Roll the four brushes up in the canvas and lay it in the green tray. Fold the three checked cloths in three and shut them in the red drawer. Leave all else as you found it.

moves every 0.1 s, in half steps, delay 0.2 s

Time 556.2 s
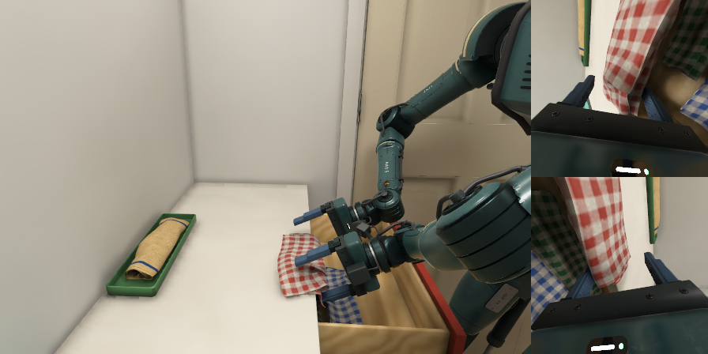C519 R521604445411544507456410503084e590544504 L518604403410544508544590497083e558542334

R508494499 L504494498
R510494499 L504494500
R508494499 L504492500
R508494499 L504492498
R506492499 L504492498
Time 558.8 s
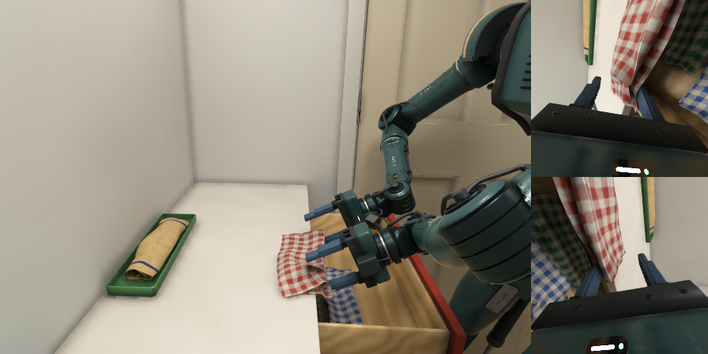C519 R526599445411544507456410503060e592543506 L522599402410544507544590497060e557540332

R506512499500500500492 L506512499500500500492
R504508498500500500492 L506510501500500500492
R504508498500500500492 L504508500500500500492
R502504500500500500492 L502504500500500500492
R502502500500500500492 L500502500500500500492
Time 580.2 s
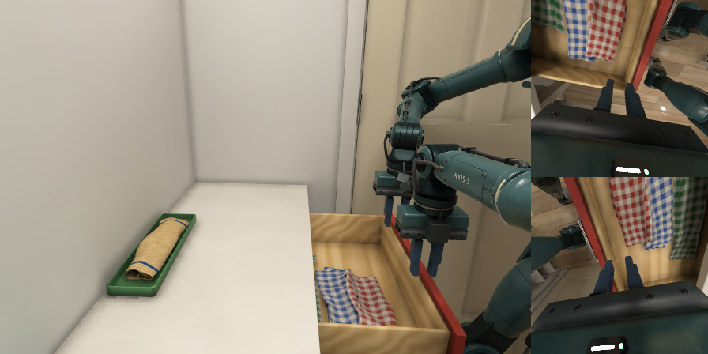C519 R576595445500600500400500508022e608526511 L572595396500600500600500492021e578532321

R533514491501500510495
R537516489501500512500
R541516490501500512497
R539518490501500512500
R537522489501500510500
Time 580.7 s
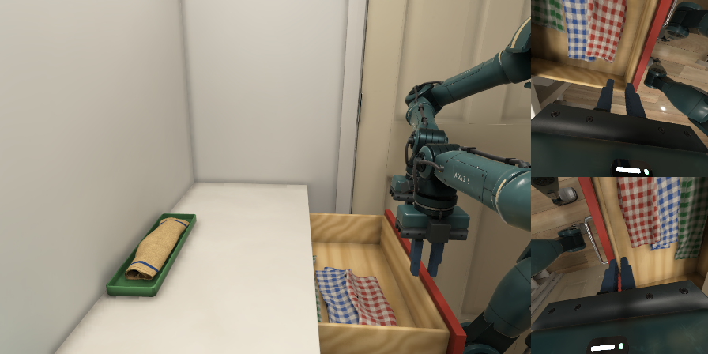C519 R585598442491600501401491508003e612529512 L572595396500600500600500492021e578532321

R533526491501500510500
R529532495501498510500
R520540498501498508500
R512544497501500508500
R506544499499500506500
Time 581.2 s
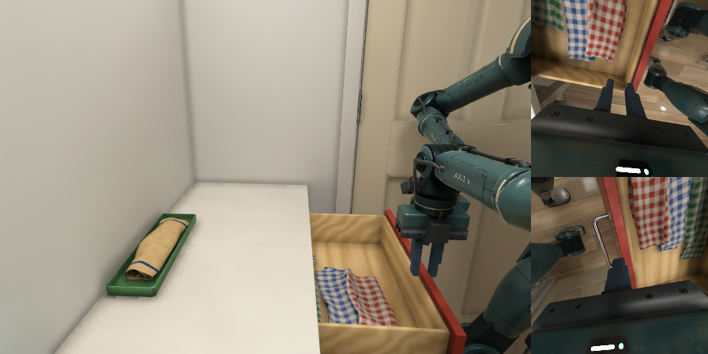C519 R594605440481598501402481507000e616535512 L572595396500600500600500492021e578532321

R504540500500500504500
R500532500500500504500
R498522500
R494512501
R490506503
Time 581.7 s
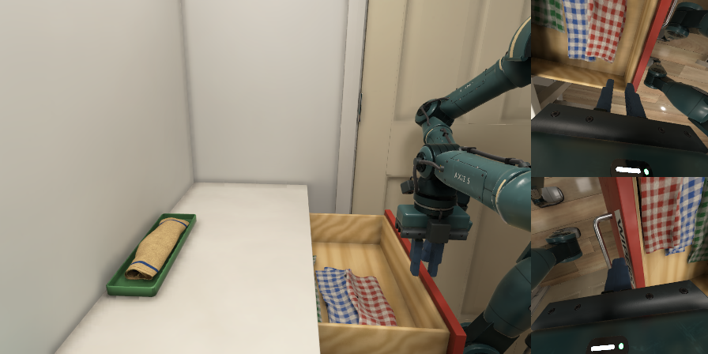C519 R596616440476597502403476507000e620540510 L572595396500600500600500492021e578532321

R486502501
R484500500500500502500
R482500502
R472498503501500506500
R464498503501500508500
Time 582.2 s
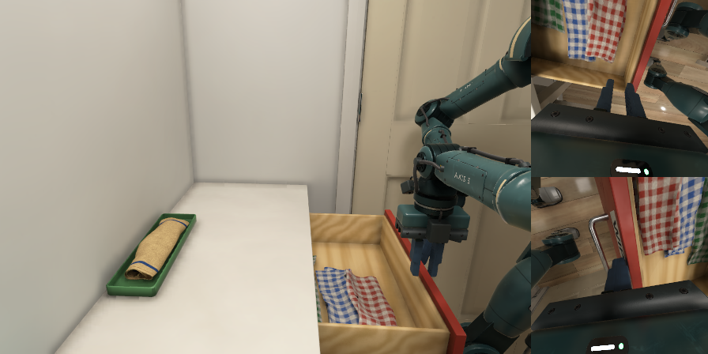C519 R593617440476597501403476507000e619540509 L573595396500600500600500492021e578532321

R461498504501500508500e486494497
R457498504501502510500e484492494
R453498504501502510500e488496495
R447498505501500510500e490498495
R445498505501500512500e488496495
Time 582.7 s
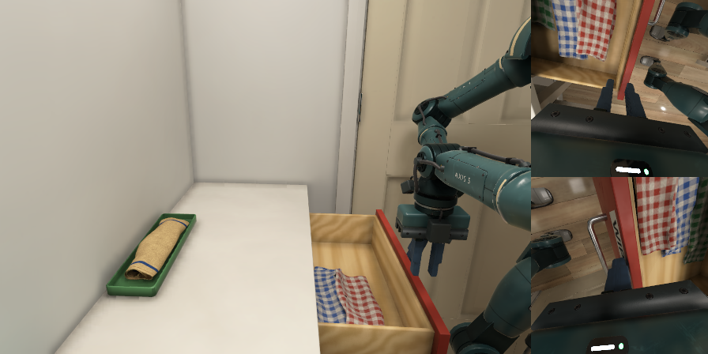C519 R586617441472596502404471507000e617539508 L573595396500600500600500492021e578532321

R443496505501500514500
R441496506501502514500
R437496506501502514500
R437494506501500514500
R437494506501500514500
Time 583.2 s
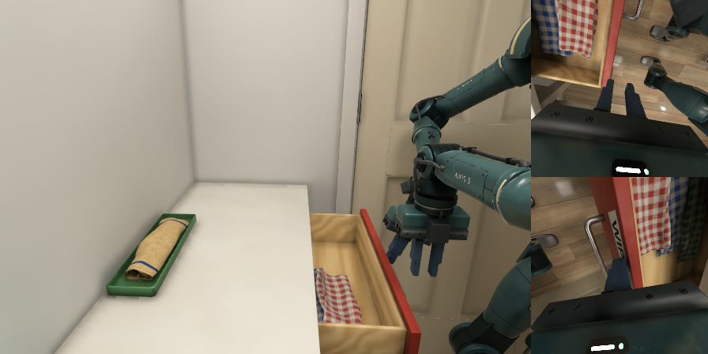C519 R573618442463593503407463507000e614539507 L573595396500600500600500492021e578532321

R437494506503502514500
R437494506503502514500
R437494506501500514500
R437492506501500514500
R439492506501500512500
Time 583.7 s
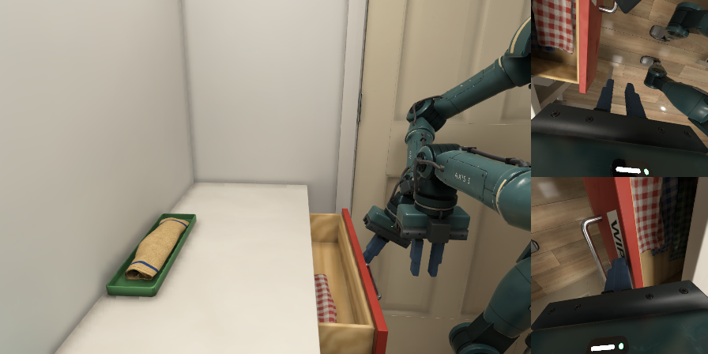C519 R559618443454589504411454507000e611539504 L573595396500600500600500492021e578532321

R441492506501500512500
R443492507501502512500
R447490507501502512500e483496488
R449490505501502512500e485494489
R453490506501500512500
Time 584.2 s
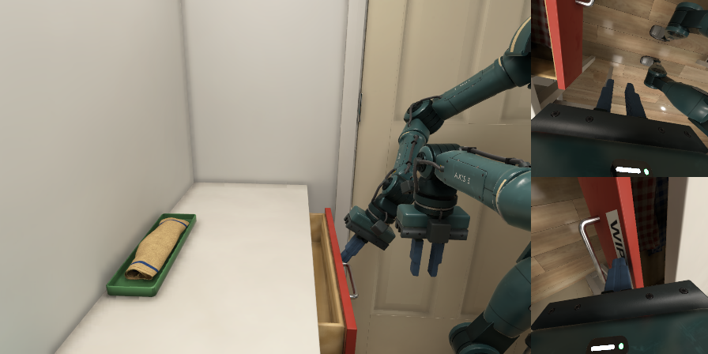C519 R546618444448585504415447506000e608539500 L573595396500600500600500492021e578532321

R455490506501500510500
R461490506501502508500
R465490505501502508500
R469490505501502508500
R472490503499500508500
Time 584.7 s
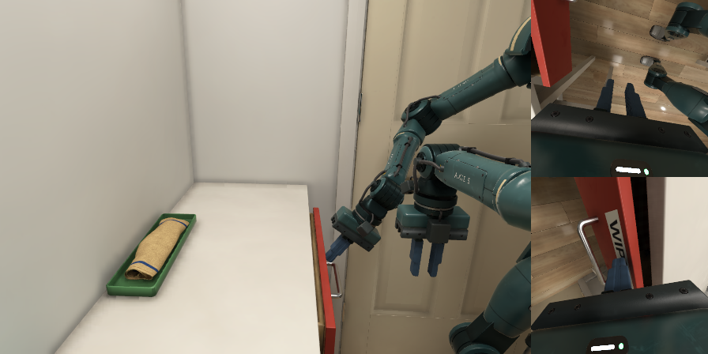C519 R537618444443582504418443506000e605539497 L572595396500600500600500492021e578531321

hold
R486490503
hold
R490490503502502504500
hold
hold
